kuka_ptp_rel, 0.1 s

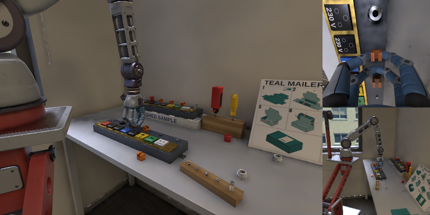R joints 55 48 123 2 9 4, 483 -364 55, 1 -1 -100, 49 -87 1, 16, tips 19 -16 144, 18 17 145, -18 4 140, -18 -4 141. Torso joints 513. Camera -221 -188 324, 88 -39 -25, -41 -91 -1

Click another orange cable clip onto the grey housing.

PTP_REL {A1 -0.01, A2 0.01, A3 0.00, A4 -0.05, A5 -0.01, A6 0.07}
GRIP(4.1)
SET_thumb({thumb_x 0.0, thumb_y -12.1, thumb_z 4.3})
SET_index({index_x 0.0, index_y 18.1, index_z 7.6})
SET_middle({middle_x 0.0, middle_y 12.1, middle_z 7.2})
SET_ring({ring_x 0.0, ring_y -12.1, ring_z 7.2})
